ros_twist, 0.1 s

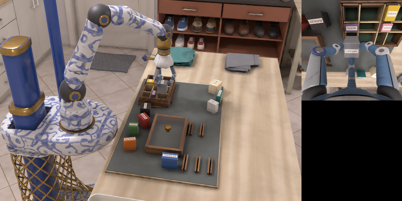R 402 274 141, -1 0 -100, 49 87 -1, 42, tips 0 -31 146, 26 15 147, -24 14 146. Base. Camera 640 -1230 1038, -16 82 -55, 98 20 0

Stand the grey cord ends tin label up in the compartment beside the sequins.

twist: {linear: {x: 0.000, y: 0.000, z: 0.000}, angular: {x: 0.00, y: 0.00, z: 0.00}}
gripper: {position: 0.028}
thumb: {thumb_x: 0.000, thumb_y: 0.000, thumb_z: 0.000}
index: {index_x: 0.000, index_y: 0.000, index_z: 0.000}
middle: {middle_x: 0.000, middle_y: 0.000, middle_z: 0.000}
cmd_vel: {linear: {x: 0.000, y: 0.000}, angular: {z: 0.00}}
